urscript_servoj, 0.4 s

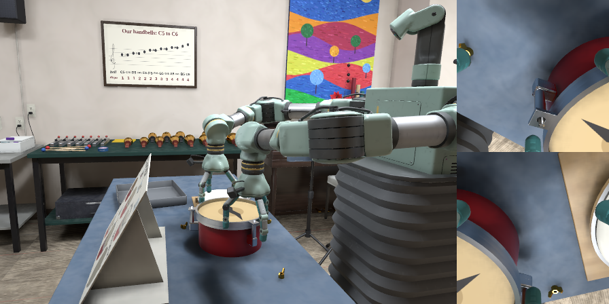R joints 90 50 -101 89 -118 94 -29, 533 -330 113, 0 1 -100, -77 -64 0, 120, tips 0 -68 147, 59 34 147, -58 34 147. L joints 88 5 -98 86 -122 98 31, 484 -48 113, 0 0 -100, 94 -34 0, 119, tips 0 67 147, 59 -34 147, -59 -34 147. Torso joints 387. Base. Camera 722 730 462, -21 -96 -18, -98 21 2
servoj([1.5718, 0.8744, -1.7629, 1.5578, -2.0590, 1.6453, -0.5078]) # right
rq_move(40) # right
set_thumb([0.000, -0.068, 0.147]) # right
set_index([0.059, 0.034, 0.147]) # right
set_middle([-0.058, 0.034, 0.147]) # right
servoj([1.5314, 0.0941, -1.7079, 1.5051, -2.1275, 1.7146, 0.5432]) # left
rq_move(41) # left
set_thumb([0.000, 0.067, 0.147]) # left
set_index([0.059, -0.034, 0.147]) # left
set_middle([-0.059, -0.034, 0.147]) # left
set_torso([0.387])
set_base([0.000, 0.000, 0.0000])

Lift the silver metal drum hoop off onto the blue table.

servoj([1.5633, 0.8600, -1.7580, 1.5846, -2.0696, 1.6414, -0.4640]) # right
servoj([1.5247, 0.0558, -1.7096, 1.4583, -2.1272, 1.7089, 0.5376]) # left
rq_move(40) # left
set_thumb([0.000, 0.068, 0.147]) # left
